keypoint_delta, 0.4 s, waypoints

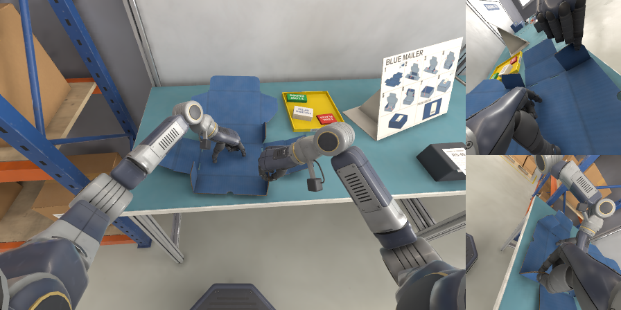R 109 536 333, 2 100 8, -97 0 22, 0, tips 15 42 124, 17 53 125, 7 44 64, -10 42 57, -21 41 51. L -11 595 459, 2 100 -8, -96 0 -27, 66, tips 15 9 123, 15 -101 125, 6 -44 74, -10 -40 66, -21 -39 60. Base. Head 0 52. Camera 1509, 0 79 62, 100 0 0

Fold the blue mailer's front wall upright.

R504488545495502476495502477t506533482i507469480m500501499r500500500l500501499 L500513500509497500480501492t502495501i500512502m500500501r500500499l500500500 B500500500
